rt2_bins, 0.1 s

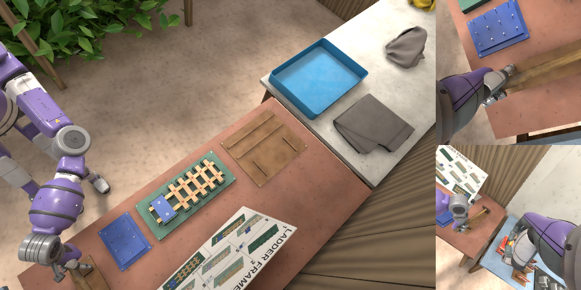R 432 -219 1182, 0 0 -100, 100 0 0, 3, tips 18 33 106, 18 60 107, 6 43 74, -10 40 67. L 578 -71 851, 14 -72 -68, 12 -67 74, 0, tips 64 -96 79, 22 -38 64, 5 -43 54, -12 -41 59. Base. Camera 845 259 1770, -26 34 -90, 69 72 8

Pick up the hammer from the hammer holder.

0 128 128 128 128 128 128 246 128 128 128 128 128 128 128 128 128 128 128 128 128 129 135 128 128 126 255 128 128 128 128 128 128 128 128 128 128 129 127 128 128 128
